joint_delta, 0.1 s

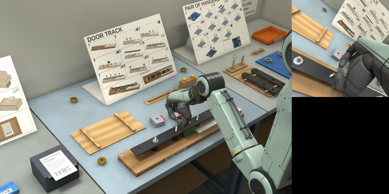R joints 2 -4 123 2 -81 -4, 530 12 945, 2 -1 -100, 100 4 2, 5, tips 23 37 129, 25 69 131, 8 54 78, -13 51 69. Torso joints 736. Base. Camera -355 666 1812, 71 -41 -57, -48 -87 4

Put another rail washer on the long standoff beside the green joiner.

R494489504497500508495t500504498i501496498m500500500r500500500 B500500500
